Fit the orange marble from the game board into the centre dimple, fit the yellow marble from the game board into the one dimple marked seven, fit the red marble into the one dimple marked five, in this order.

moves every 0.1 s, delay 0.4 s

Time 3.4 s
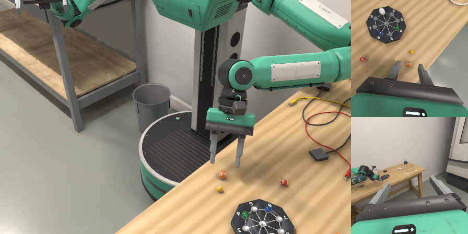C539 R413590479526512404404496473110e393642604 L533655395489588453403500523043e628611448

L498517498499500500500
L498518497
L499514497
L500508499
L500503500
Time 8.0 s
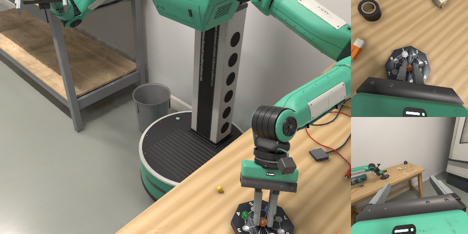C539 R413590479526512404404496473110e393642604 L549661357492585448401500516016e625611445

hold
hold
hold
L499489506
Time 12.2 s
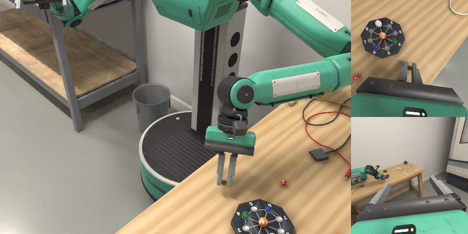C539 R413590479526512404404496473110e393642604 L534656381489586451402499520011e627607445

L532498478498493500500
L525503482498494500500
L517506487499496499500
L509507492
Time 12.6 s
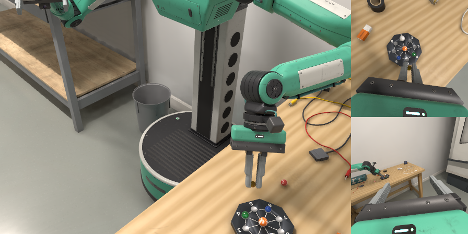C539 R413590479526512404404496473110e393642604 L549650371495586449400500509011e631606449

L504503497
L502500500
hold
hold
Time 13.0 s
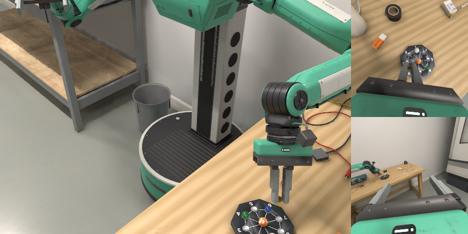C539 R413590479526512404404496473110e393642604 L559652363499585448400500501011e631608450

hold
hold
hold
L499508499
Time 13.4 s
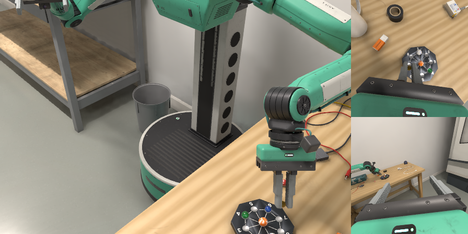C539 R413590479526512404404496473110e393642604 L559653362500585447400500501011e632608451

L498517497
L498517496
L500513497
L500507499
L500503500
hold
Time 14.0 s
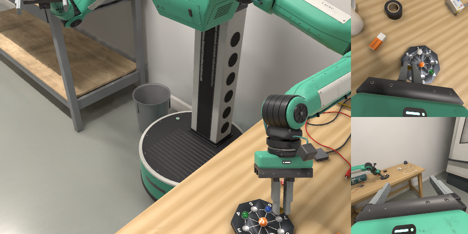C539 R413590479526512404404496473110e393642604 L559659360500585448400500501011e630608449

hold
hold
L501499502500500500512
hold
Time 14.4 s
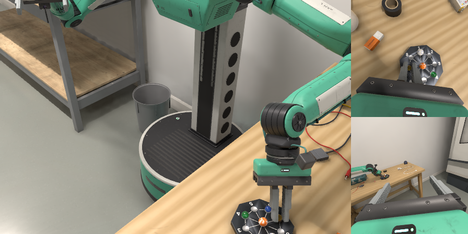C539 R413590479526512404404496473110e393642604 L559661359500585447400500501011e630609449

hold
hold
hold
hold
L501489506
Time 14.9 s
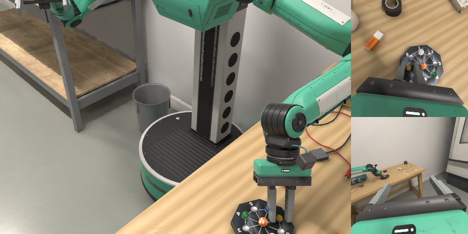C539 R413590479526512404404496473110e393642604 L559661359500585448400500501023e630609449

L502480513500499500500
L505477524500498500500
L510478535501497500517
L514484542502497500500
L515491544502496500500
L513498539502496500500
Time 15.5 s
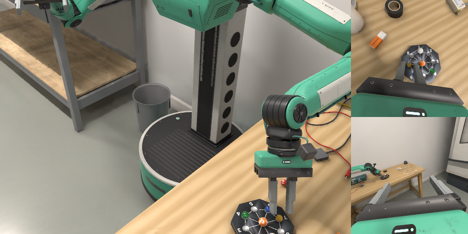C539 R413590479526512404404496473110e393642604 L560655365500585448400500500023e633610453

L511503533502497500500
L508507522
L505509514
L502505507
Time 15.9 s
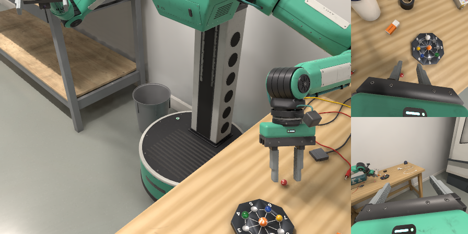C539 R413590479526512404404496473110e393642604 L566651382502587450400500495040e638621466

hold
L500499501
hold
hold
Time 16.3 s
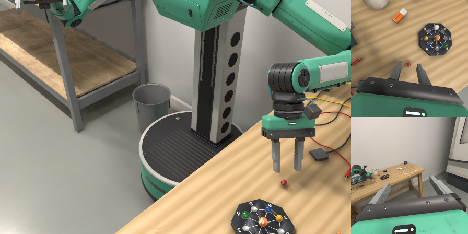C539 R413590479526512404404496473110e393642604 L569654389503587451400500494040e640625472

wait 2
L500506499
L500513497
L501515497
L501513498
L500510499
L500508499
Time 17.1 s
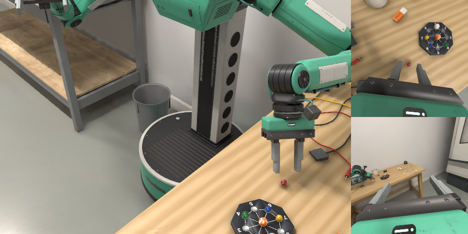C539 R413590479526512404404496473110e393642604 L569657388503587451400500494040e639626472

L500505499
L500503500
hold
hold
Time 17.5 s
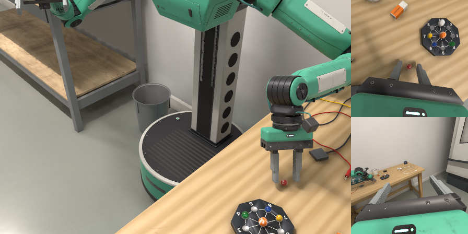C539 R413590479526512404404496473110e393642604 L569662387503587451400500494040e639627472

L500498502500500500460
hold
L500499501
hold
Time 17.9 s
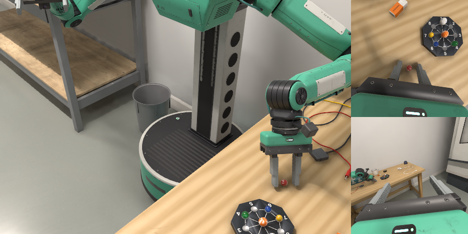C539 R413590479526512404404496473110e393642604 L569664386503587451400500494040e639627472

hold
hold
hold
hold
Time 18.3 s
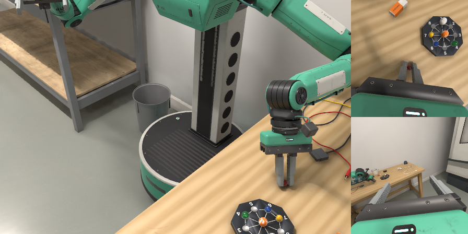C539 R413590479526512404404496473110e393642604 L569664386503587451400500493013e639627472

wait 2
L498489502500501500500
L495478502500503500500
L490474498499508500500e501488490
L485476492499514500500
L482481488499517500500
L482486486499517501500
L483490486499517501500
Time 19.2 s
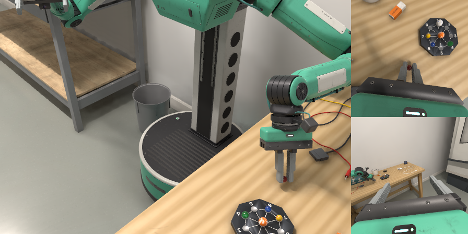C539 R413590479526512404404496473110e393642604 L567658386501587451400500497013e639624470

L483493486499517501500
L483495485499517500500
L483497484499517500500
L483500485499515501500
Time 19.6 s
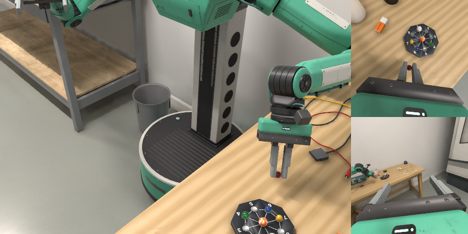C539 R413590479526512404404496473110e393642604 L560651381489586451402500522013e638619464

L485501486499513501500e494481483
L489504489499510500500
L492506492500507500500
L496504496
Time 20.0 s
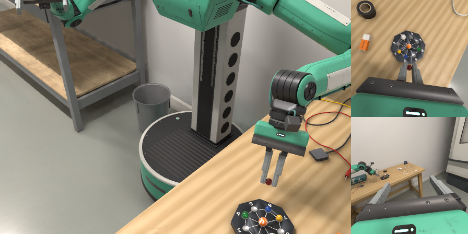C539 R413590479526512404404496473110e393642604 L552650374476586455411500546013e636613457

L499500500
hold
L500498502499500500500
hold
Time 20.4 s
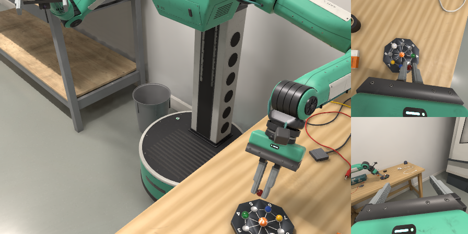C539 R413590479526512404404496473110e393642604 L547653369470586458418500558013e634607453

hold
hold
L498508500
L497517498
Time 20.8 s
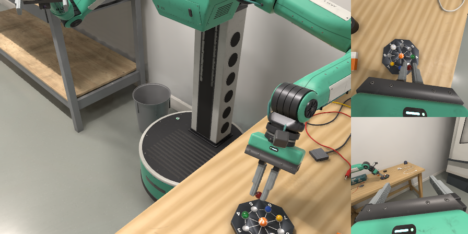C539 R413590479526512404404496473110e393642604 L547653369470586458418500558013e634607453

L497517497
L498513498
L499507499
L499503500e498492495
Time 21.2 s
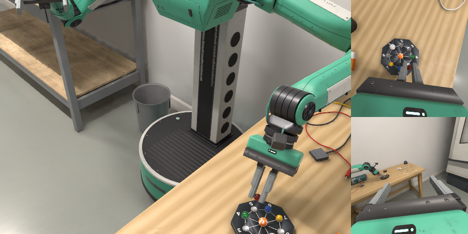C539 R413590479526512404404496473110e393642604 L546657368470586458418500558013e633606452

hold
hold
hold
L500499502500500500510
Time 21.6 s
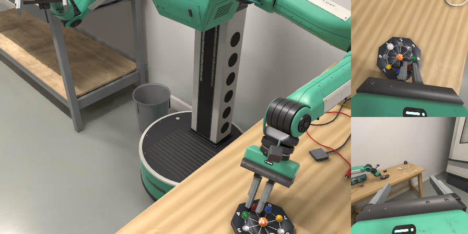C539 R413590479526512404404496473110e393642604 L545661366470585457418500558013e632604450

hold
hold
hold
L501497501
L502489503
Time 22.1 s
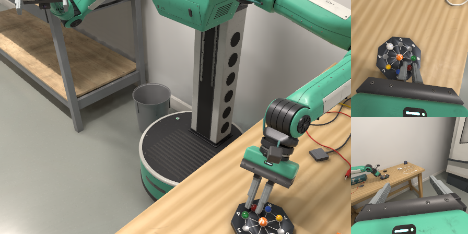C539 R413590479526512404404496473110e393642604 L545661367470586458418500558023e632604450

L503480506
L505471509
L507465512500500500536
L509462514
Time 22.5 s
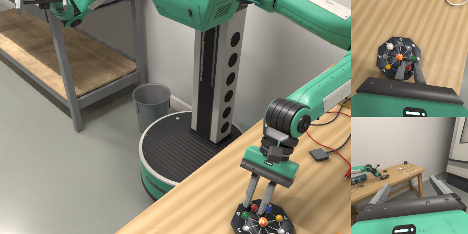C539 R413590479526512404404496473110e393642604 L545660367470586458418500558023e633605451

L510461514
L509465513
L507471512
L505478509
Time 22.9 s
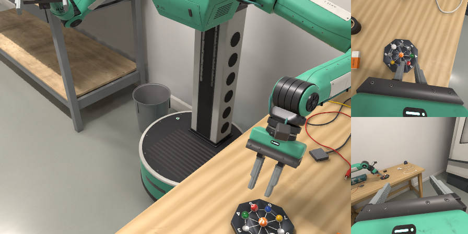C539 R413590479526512404404496473110e393642604 L548646371470585457418500558049e635610456

L504485507
L502492505
hold
L500499501
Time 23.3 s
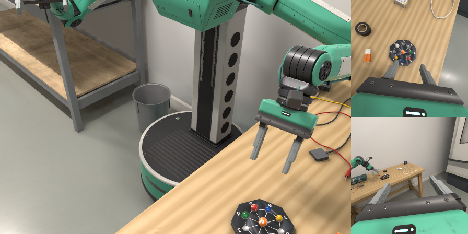C539 R413590479526512404404496473110e393642604 L552633376470585457418500558059e636613458

hold
hold
hold
hold
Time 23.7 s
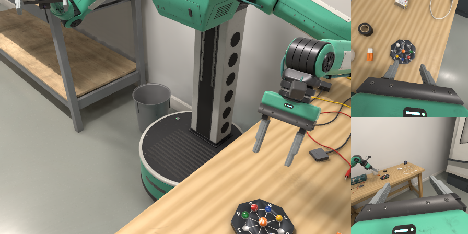C539 R413590479526512404404496473110e393642604 L552631377470586458418500558059e636613458

hold
hold
hold
hold
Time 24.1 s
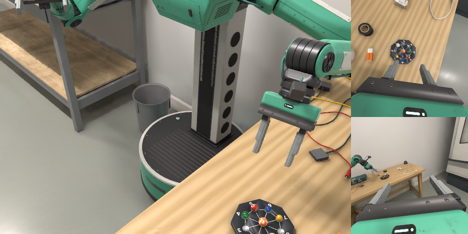C539 R413590479526512404404496473110e393642604 L552631377470586458418500558059e636613458

hold
hold
hold
hold
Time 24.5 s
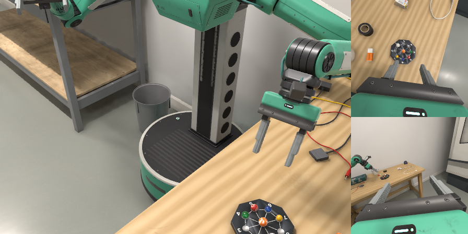C539 R413590479526512404404496473110e393642604 L552631377470586458418500558059e636613458

done
